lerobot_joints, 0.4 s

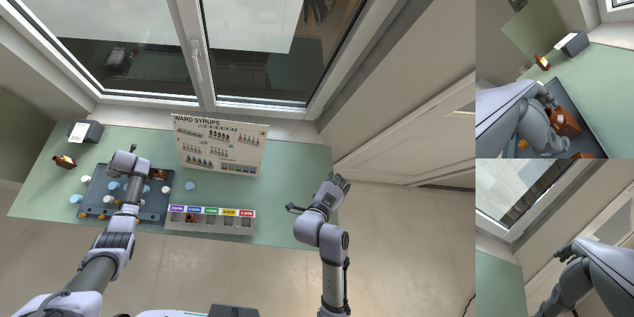R joints -26 7 135 139 58 -140, 390 -304 244, 37 -38 -85, 75 -42 52, 96, tips 15 -12 123, 26 105 124, 5 106 125, -16 106 122, -40 102 103. L joints 10 22 63 -16 -72 91, 427 567 78, 0 0 -100, 0 -100 0, 58, tips 15 -10 124, 24 -83 126, 5 -83 125, -11 -41 66, -27 -38 59. Torso joints 609. Base. Camera 216 6 916, 36 4 -93, 10 -99 0
{"right_j1.pos": -25.7, "right_j2.pos": 7.2, "right_j3.pos": 134.8, "right_j4.pos": 139.2, "right_j5.pos": 57.6, "right_j6.pos": -139.6, "right_grip.pos": 100, "right_thumb_x.pos": 15.0, "right_thumb_y.pos": -12.1, "right_thumb_z.pos": 123.1, "right_index_x.pos": 25.9, "right_index_y.pos": 105.4, "right_index_z.pos": 124.4, "right_middle_x.pos": 5.0, "right_middle_y.pos": 106.3, "right_middle_z.pos": 125.3, "right_ring_x.pos": -16.1, "right_ring_y.pos": 106.2, "right_ring_z.pos": 121.7, "right_little_x.pos": -39.7, "right_little_y.pos": 102.0, "right_little_z.pos": 103.2, "left_j1.pos": 9.9, "left_j2.pos": 21.9, "left_j3.pos": 63.4, "left_j4.pos": -16.1, "left_j5.pos": -72.3, "left_j6.pos": 91.0, "left_grip.pos": 61, "left_thumb_x.pos": 15.3, "left_thumb_y.pos": -9.8, "left_thumb_z.pos": 124.1, "left_index_x.pos": 23.8, "left_index_y.pos": -82.9, "left_index_z.pos": 125.5, "left_middle_x.pos": 5.0, "left_middle_y.pos": -83.3, "left_middle_z.pos": 125.3, "left_ring_x.pos": -11.4, "left_ring_y.pos": -40.6, "left_ring_z.pos": 65.7, "left_little_x.pos": -27.1, "left_little_y.pos": -37.7, "left_little_z.pos": 59.2, "t1.pos": 608.6, "forward.pos": 0.0, "left.pos": 0.0, "turn_left.pos": 0.0}

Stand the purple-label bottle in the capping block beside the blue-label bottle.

{"right_j1.pos": -25.7, "right_j2.pos": 7.2, "right_j3.pos": 134.8, "right_j4.pos": 139.3, "right_j5.pos": 57.6, "right_j6.pos": -139.6, "right_grip.pos": 100, "right_thumb_x.pos": 15.0, "right_thumb_y.pos": -12.0, "right_thumb_z.pos": 123.1, "right_index_x.pos": 25.9, "right_index_y.pos": 105.4, "right_index_z.pos": 124.4, "right_middle_x.pos": 5.0, "right_middle_y.pos": 106.3, "right_middle_z.pos": 125.3, "right_ring_x.pos": -16.1, "right_ring_y.pos": 106.2, "right_ring_z.pos": 121.8, "right_little_x.pos": -39.7, "right_little_y.pos": 102.0, "right_little_z.pos": 103.2, "left_j1.pos": 9.8, "left_j2.pos": 21.8, "left_j3.pos": 63.5, "left_j4.pos": -16.2, "left_j5.pos": -72.1, "left_j6.pos": 91.2, "left_grip.pos": 55, "left_thumb_x.pos": 15.3, "left_thumb_y.pos": -14.3, "left_thumb_z.pos": 124.1, "left_index_x.pos": 23.8, "left_index_y.pos": -79.4, "left_index_z.pos": 125.5, "left_middle_x.pos": 5.0, "left_middle_y.pos": -79.9, "left_middle_z.pos": 125.3, "left_ring_x.pos": -11.5, "left_ring_y.pos": -40.6, "left_ring_z.pos": 65.8, "left_little_x.pos": -27.5, "left_little_y.pos": -38.2, "left_little_z.pos": 59.1, "t1.pos": 608.6, "forward.pos": 0.0, "left.pos": 0.2, "turn_left.pos": 0.0}
